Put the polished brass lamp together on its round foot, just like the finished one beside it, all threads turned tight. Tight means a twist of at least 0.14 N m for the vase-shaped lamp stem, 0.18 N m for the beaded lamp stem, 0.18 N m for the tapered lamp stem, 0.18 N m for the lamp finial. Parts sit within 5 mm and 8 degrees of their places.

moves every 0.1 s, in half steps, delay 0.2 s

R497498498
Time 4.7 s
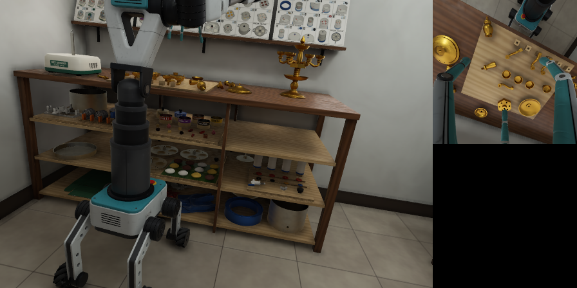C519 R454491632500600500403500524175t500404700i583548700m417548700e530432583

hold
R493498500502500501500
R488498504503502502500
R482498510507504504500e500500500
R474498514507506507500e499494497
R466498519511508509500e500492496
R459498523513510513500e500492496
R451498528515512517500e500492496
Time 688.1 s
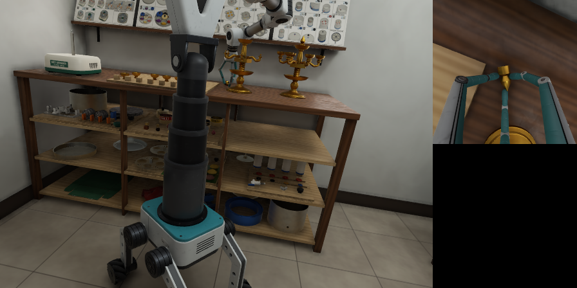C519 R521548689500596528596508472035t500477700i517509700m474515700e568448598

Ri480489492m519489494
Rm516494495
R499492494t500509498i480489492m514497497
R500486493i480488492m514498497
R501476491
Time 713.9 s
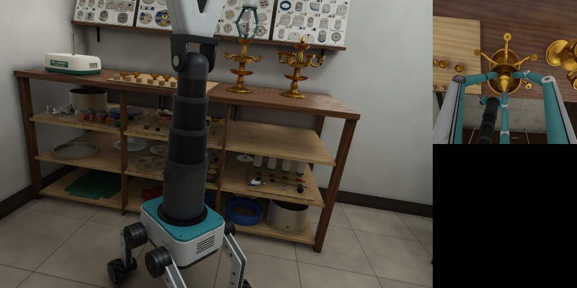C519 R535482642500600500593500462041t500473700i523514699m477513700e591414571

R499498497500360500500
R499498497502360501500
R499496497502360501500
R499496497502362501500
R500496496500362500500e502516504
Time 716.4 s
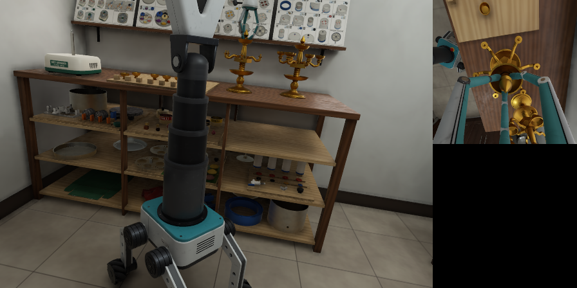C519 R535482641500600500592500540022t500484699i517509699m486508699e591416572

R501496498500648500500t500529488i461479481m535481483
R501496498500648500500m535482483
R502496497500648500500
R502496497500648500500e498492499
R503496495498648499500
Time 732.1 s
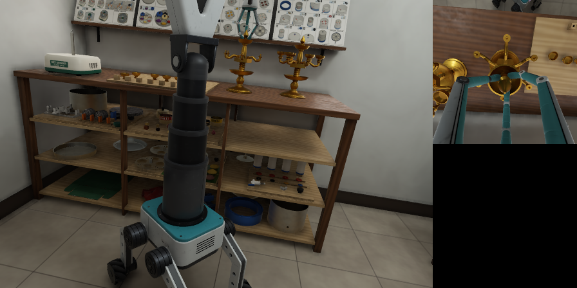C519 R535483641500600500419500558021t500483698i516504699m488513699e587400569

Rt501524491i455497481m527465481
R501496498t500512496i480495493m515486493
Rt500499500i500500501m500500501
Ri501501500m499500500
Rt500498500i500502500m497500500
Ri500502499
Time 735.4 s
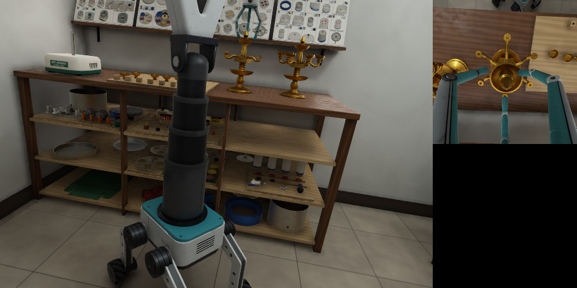C519 R536479642500600500420500559094t500449701i546528701m452528701e587399568

R473452490502496501500t500511499i487492499m515491499e495502508
R438480489502488501500i484490498
R397510486503478499500m503498499
R369526482504468498500
R358530480506462499500
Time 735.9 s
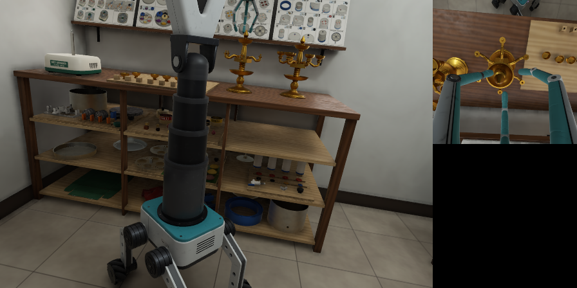C519 R527473641500600501416500554063t500462700i534520699m468518700e584399572

R357530479506458499500
R358528480506454499500e425480561
R357530479506450499500e405444551
R354536480508448498500
R357550479508446498500
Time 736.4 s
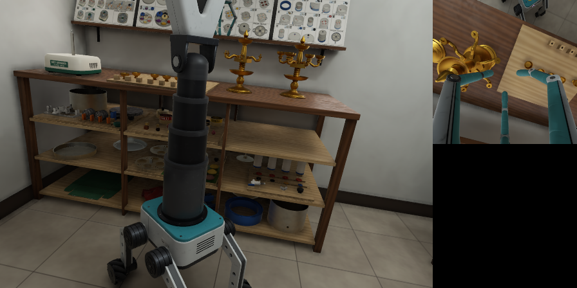C519 R493481638503600505402501521062t500463700i533519699m468518699e569396587

R373574483508446498500
R402604487507446497500
R436628492506448499500
R469642497506452499500
R488646500506458499500e459556542
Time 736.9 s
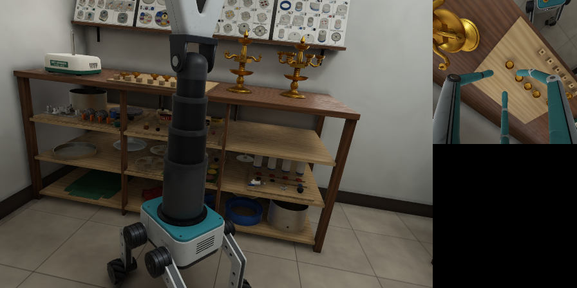C519 R469502636503599510402505481062t500463700i533519699m468518699e544390598

R500642500507464497500e461556539
R501624498504474498500
R501596498
R501562498502494501500
R501530498
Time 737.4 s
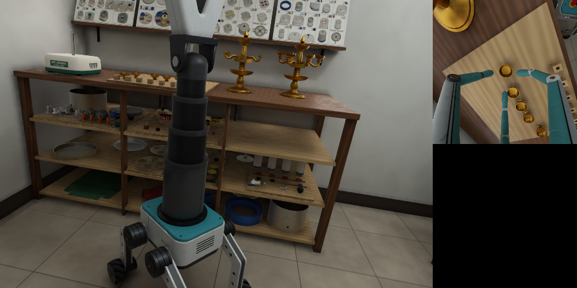C519 R469528636503599513408508461062t500463700i533519699m468518699e534400606

hold
hold
R500498496
hold
R502506501493500500500
R501524513480500501500
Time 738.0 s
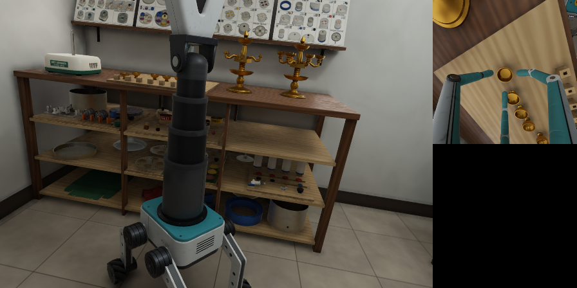C519 R469532636502599514409508460062t500463700i533519699m468518699e532402607

R504540519473500504500
R505548515479500503500
R503540507
R499524497
R498512496
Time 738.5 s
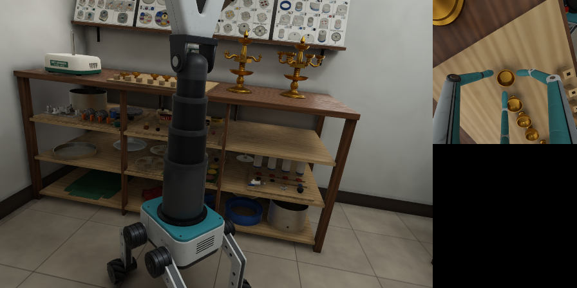C519 R470541639501600500408501460062t500463700i533519699m468518699e533411610

hold
hold
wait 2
Rt500505500i496498500m504498500
hold
Rt500505500i496498500m504498500
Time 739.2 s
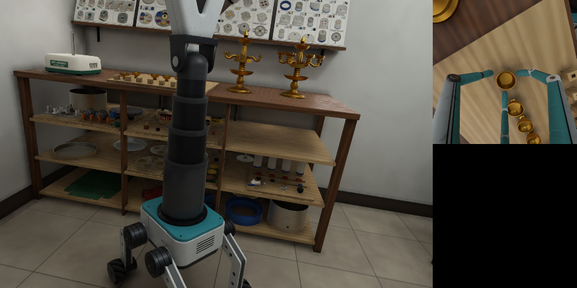C519 R469542638501600500408501460060t500464700i532519699m469518699e532412611

Rt500505500i496498500m504498500
Rt500505500i496497500m504498500
Rt500505500i496497500m504498500
Rt500505500i501500500m504498500
Rt500501500i501500500m504497500
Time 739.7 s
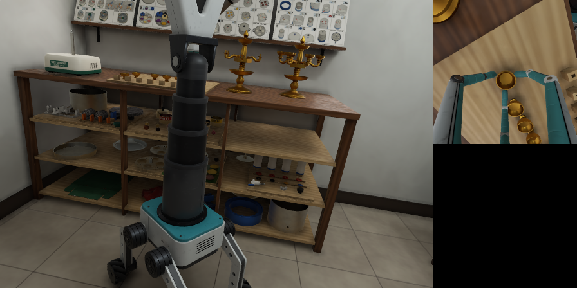C519 R469542638501600500408501460046t500471700i527516699m475515699e532412611

Rt500502499i497498499m502498499
Rt500506498i489494498m507496498
Rt500510497i483491496m512494496
Rt500511497i483491496m514493496
R500494496
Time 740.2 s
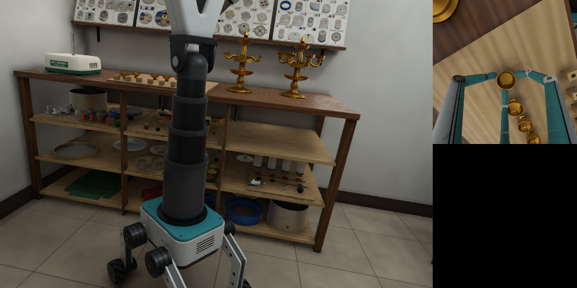C519 R469542638501600500408501460043t500474699i526515699m476513699e532412611

R500490496m514494496
R499482497t500509498i485492496
R499476497
R499462497
R500440496
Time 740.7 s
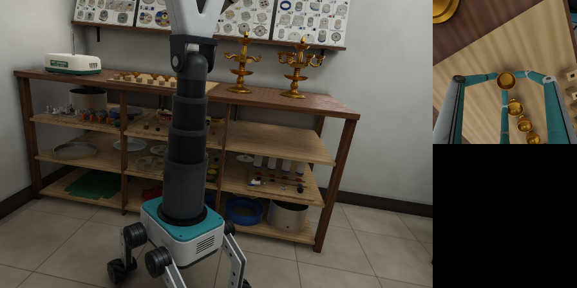C519 R469540638500600500408501460041t500475699i526515699m477513699e533411610

R499410497e540474483
R499380497
R499358497
R499348497m515495496
R500344496e541460469
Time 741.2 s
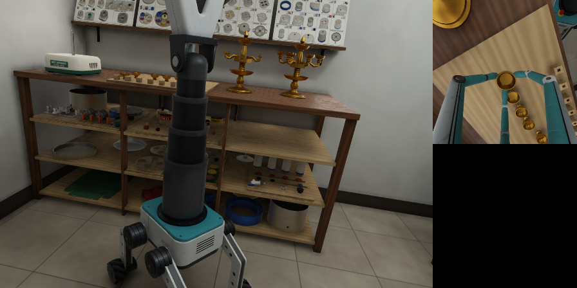C519 R469524639500600501408500460041t500475699i526515699m477513699e540403606

R500342496498500499500
R500342496
R502342497
R508344498
R526348500e528470471
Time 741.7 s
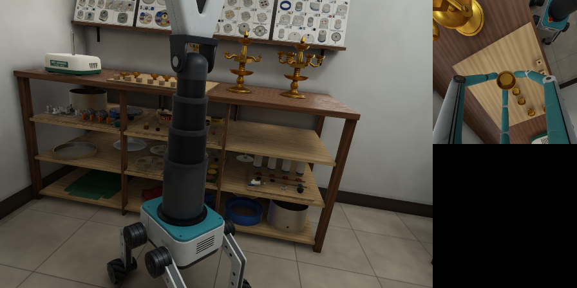C519 R469490638500600500408500460041t500475699i526515699m477514699e547393598

R554362504
R591388511
R621422516
R640456519
R649480520i484493496e598584477
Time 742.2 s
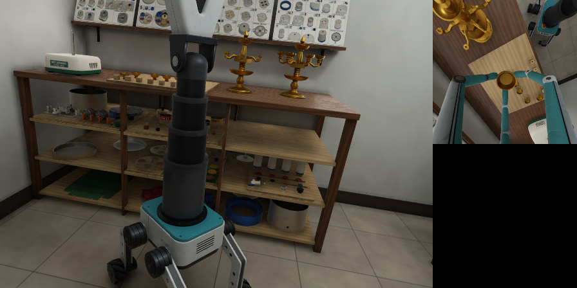C519 R480461640500600500408500460041t500475699i526515699m477514699e558390591

R652492522
R640498519
R612500515
R584500509e533582500
R569500507
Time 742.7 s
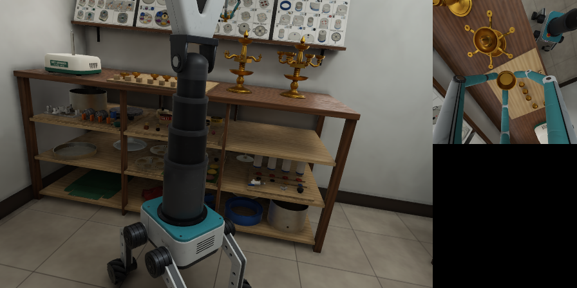C519 R514457645499600500408499460041t500475699i526515700m477514699e577410586

R565500506t500507499m515495496e517572504
R567500507e522540488
R571498508e527490470
R574496507e533454452
R577498506e531436444
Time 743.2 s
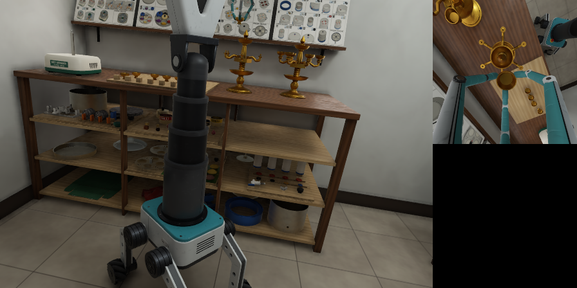C519 R528457647499600500408499460042t500475699i526515700m477514699e582421584

R595506511500500500500e530424434
R616518515i483493495e527426432
R621550516e527454439
R604584512
R566614509
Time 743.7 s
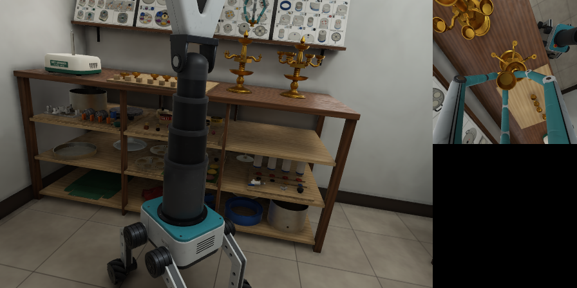C519 R549460649500600499408500460042t500475699i526515699m477514699e589406570

R533624504
R510608499
R500582496
R499548494
R498526496
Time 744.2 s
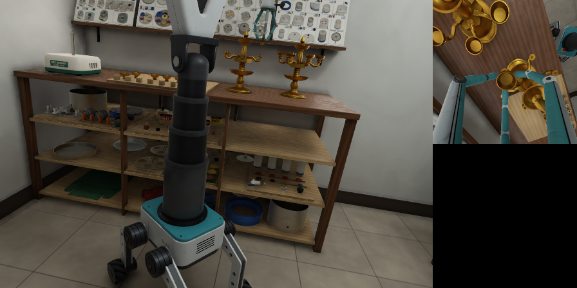C519 R561485651500600499408500460042t500475699i526515699m477514699e592409567

hold
hold
hold
hold
hold
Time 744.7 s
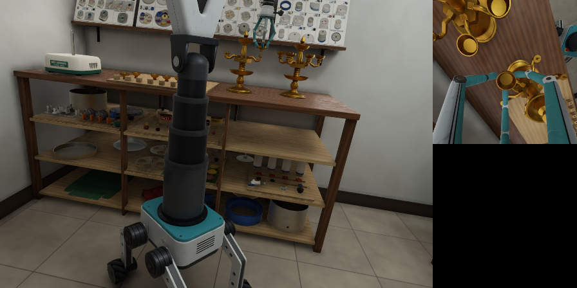C519 R560489651500600500408500460042t500475699i526515699m477514699e592410567

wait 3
R498498499
R500502500501500503500
R502504504500500504500
R504506505t501506499i482494495
R503506502
R500508500499500502500
R499508497
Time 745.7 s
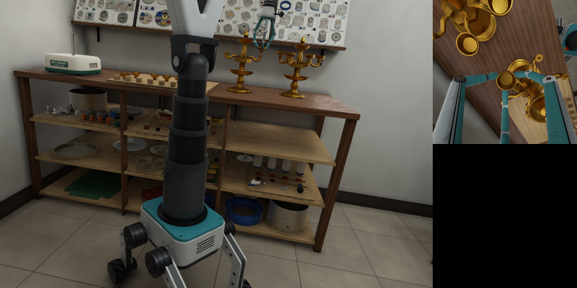C519 R561491652498600499408498460042t500475699i526516699m477514699e592411568

R499508497
R499508497
R499508497
R499508497
R499508497
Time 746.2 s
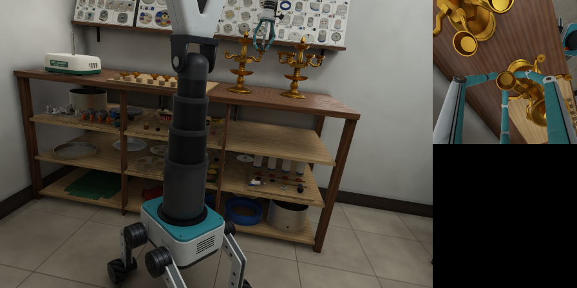C519 R561493652497600499408497460042t500475699i525516699m477514699e592411568

R500506496
hold
hold
Ri483493495m516496496
hold
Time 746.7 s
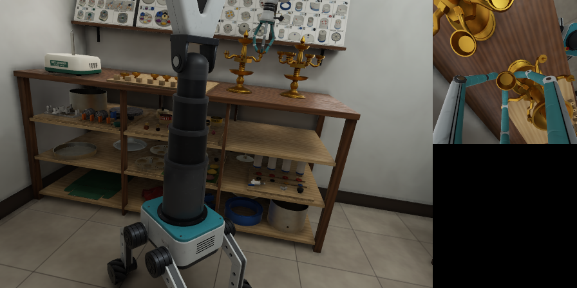C519 R561495652497600499408497460042t500475699i525516699m477514699e592411568

hold
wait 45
Rt500504499i490495498m509498498
Rt500501500i498499500m502500500
Rt500499500i501500500m499500500
R499496497t500498500i501501500m499501500
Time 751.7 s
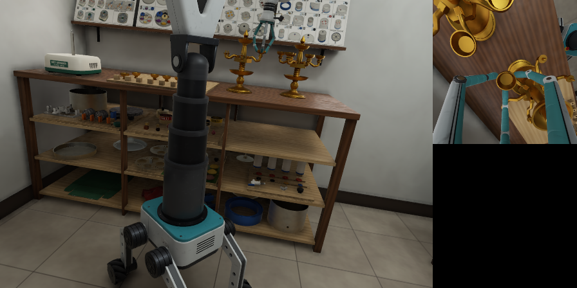C519 R561495652497600499408497460045t500474700i527516700m476515699e592411568

Rt500498500i501501500m498501500
Rt500497500i502501500m498501500
Rt500491500i506504500m494503500
Rt500491500i506503500m494503500
Ri504502500
Ri500499500
R499496497t500499500m499500500
